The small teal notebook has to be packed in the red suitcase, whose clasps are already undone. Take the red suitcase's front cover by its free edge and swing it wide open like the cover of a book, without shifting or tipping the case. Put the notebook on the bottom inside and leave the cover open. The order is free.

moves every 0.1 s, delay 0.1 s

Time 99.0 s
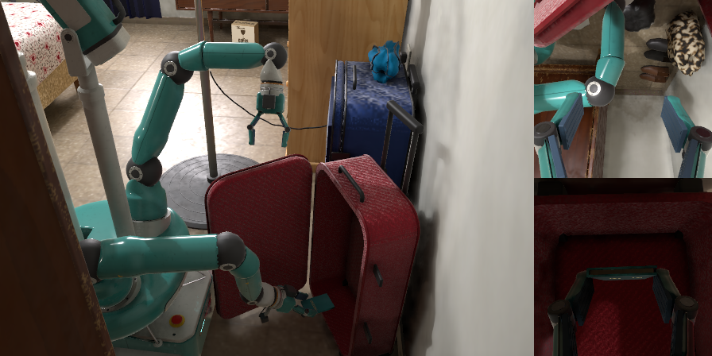C536 R527814507576559527466500594059e470712467 L496675529492585447599500485076e432638576

R500511500e500513501 L499512500e501520499
R499507500 L500507500e501514499
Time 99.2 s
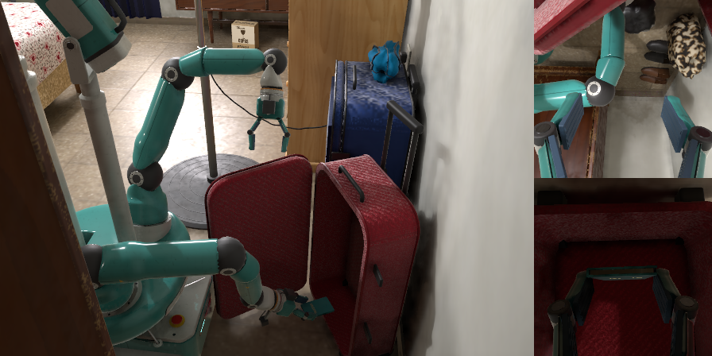C536 R527818507576559527466500594059e470716467 L496678529492585448599500485076e432642576

R500503500 L500503500e501506500
hold
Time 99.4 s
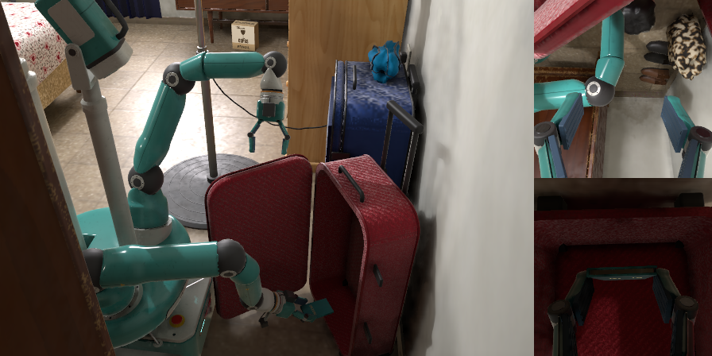C536 R527819507576559527466500594059e470718467 L496680529492585448599500485076e432646575

hold
hold
R501500500
